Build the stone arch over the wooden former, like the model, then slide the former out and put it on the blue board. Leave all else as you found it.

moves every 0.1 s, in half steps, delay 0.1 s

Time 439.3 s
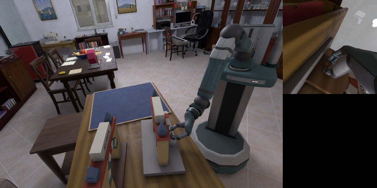C532 R521632367405531496504500400013t515533624i524563625m506559624e604537429

Rt500496500i500503500m500504500
Rt500495500i500505500m500506500
Rt500491500i499508500m500510500
Rt500494500i499505500m500510500
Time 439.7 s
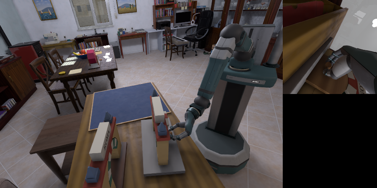C532 R521632367405531496505500400022t515529624i524567626m506564625e604537429

Rm500506501
Rm500501501
hold
R500498500
R502486501
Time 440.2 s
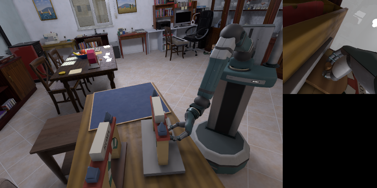C532 R521632367405531496505500400032t515524624i523571626m506571625e604537429

R504472501500500500500
R506458500499498504500
R507448498500498508500
R505444497500496515500
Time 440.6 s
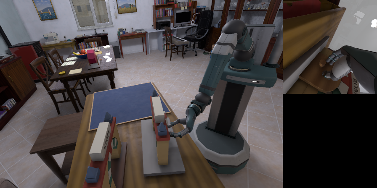C532 R523623367404528495506500400032t515524624i523571626m506570625e607531431

R504444499498496520500
R504450499498496522500
R504456499498498520500
R504462501499498518500
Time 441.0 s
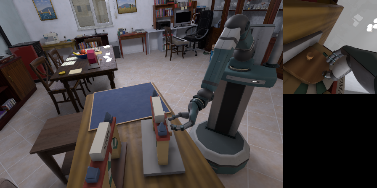C532 R524611366401514492508500400032t515524624i523571626m506570625e609527432

R504470501500498515500
R502476501498500512500
R502482501500500508500
hold
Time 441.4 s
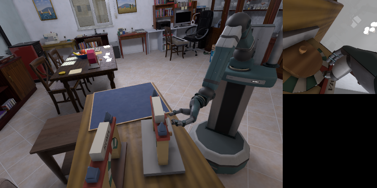C532 R524606366401505491509500400032t515524624i523571626m506570625e610526432

R500496500499500502500
hold
hold
Rt500493501i500506500m500506500
Rt500481501i500518500m500518500
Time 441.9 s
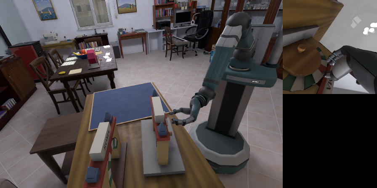C532 R524605366400504491509500400034t515523624i523572626m507571626e610526433

Rt500470500i500528500m500528500
Rt501477500m500524500
Rt501486499i500513499
hold
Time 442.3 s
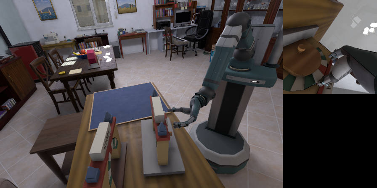C532 R524605366400504491509500400087t515496625i524598626m507598626e610526433

R500502500
R498506501
R496510501
R494514498
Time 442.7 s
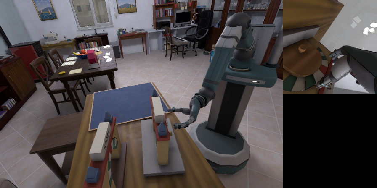C532 R524606366400504492508500400091t516494624i524600625m507600626e610527432

R492516498
R490516499500502500500
R487512500
R485506500
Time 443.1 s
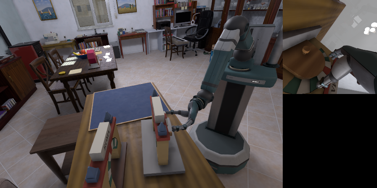C532 R522609366400504492508500400091t516494624i524600625m507600626e608529431

R484504497500502500500
R484500497
R485500500
R487500500
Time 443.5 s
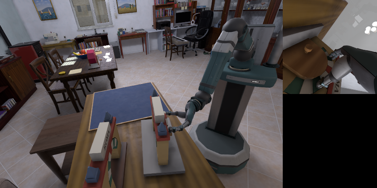C532 R519610366400504493507500400091t516494624i524600625m507600626e607531431

R490500499500500500500
R492500500
R494500500500500500500t499499500
R496500501
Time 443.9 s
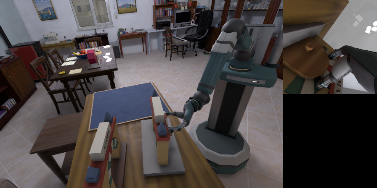C532 R516610366400504494506500400092t515493624i524600625m507601626e606532431

hold
R500500500500500500500
Rt500501500
hold
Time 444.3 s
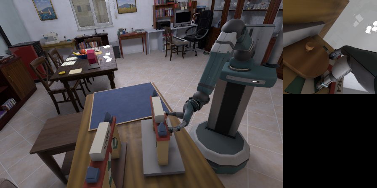C532 R516610366400504494506500400093t515493624i524600625m507601626e606532431

R508498500
R516498501500498500500
R525498501
R529496502500498500500
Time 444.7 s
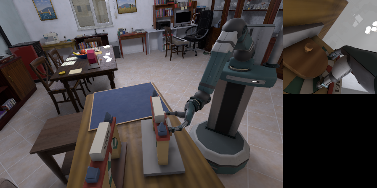C532 R519610366400504493507500400092t515494624i524600625m507601626e607531431

R520488502500498500500
R510480501
R504480501
R501484502
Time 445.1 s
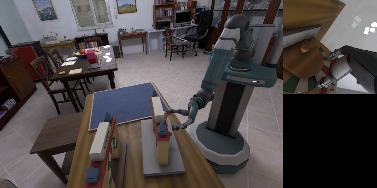C532 R522607366400504492508500400092t515494624i524600625m507601626e609528432

R501492502
hold
hold
Rt500506500i500494500m500495500
Rt500512500i500488500m500489500
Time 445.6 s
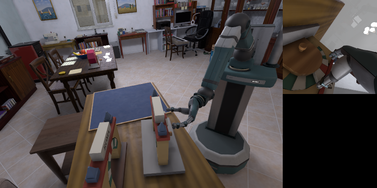C532 R523605366400504492508500400089t515495624i524599625m507600626e610526433

Rt500512500i500488500m500489500
Rt500511500i500489500m500489500
Rt500512500i500488500m500488500
Rt500512500i500488500m500488500
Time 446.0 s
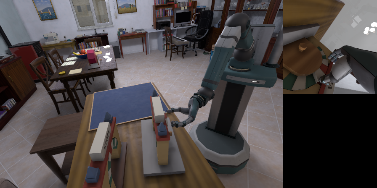C532 R523605366400504492508500400060t515509625i524583626m506585626e610526433

Rt500511500i500488500m500488500
Rt500509500i500488500m500487500
Rt500509500i500489500m500487500
Rt500510500i500494500m500494500
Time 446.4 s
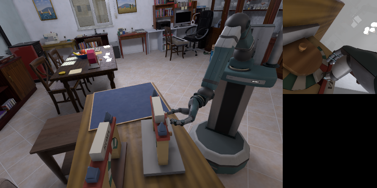C532 R523605366400504492508500400032t515522625i524569626m506570626e610526433

Rt500504500i500496500m500495500
Rt500504500
Rt500502499i500497499m500496499
Rt500502500i500499500m500499500
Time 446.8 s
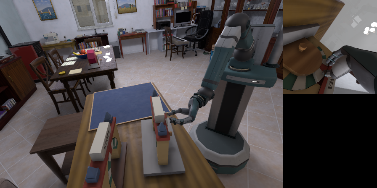C532 R523605366400504492508500400023t515527625i524565626m506565626e610526433

hold
R496500499i500501500m500501500
R492500498
R490500499
R490500499
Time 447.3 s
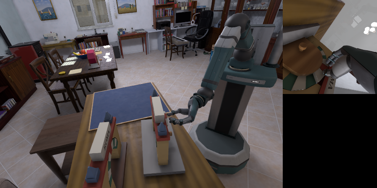C532 R522605366400504492508500400021t515529625i524564625m506565625e609527433

R490500499500502500500
R487500500
R487500500
R490500499
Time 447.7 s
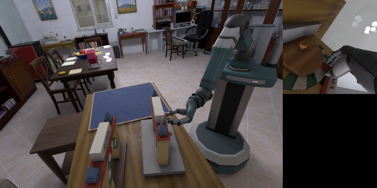C532 R519605366400504493507500400021t515529625i524565625m506565625e608528433

R490500499
R488500498500502500500
R487500500
R489500501
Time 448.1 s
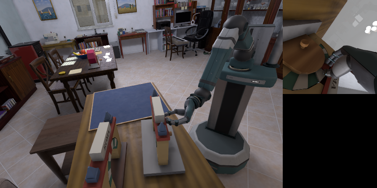C532 R517605366400504494506500400021t515529625i524565625m506565625e607529433

R492500500
R494500500
hold
R498500499
